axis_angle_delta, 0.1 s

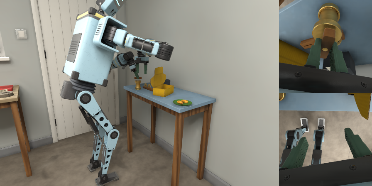R 325 -160 936, 0 0 -100, 25 -97 0, 71. L 394 -1 860, 31 -25 -92, 63 77 0, 17. Base. Camera -424 -1254 1140, 53 80 -28, 83 -55 0

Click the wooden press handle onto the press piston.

right position: 0.0 0.0 0.0
left position: 0.0 0.1 -0.5; rotation: 0.72 -0.02 0.69 0.1; gripper: 0.0
base: 0.0 0.0 0.0
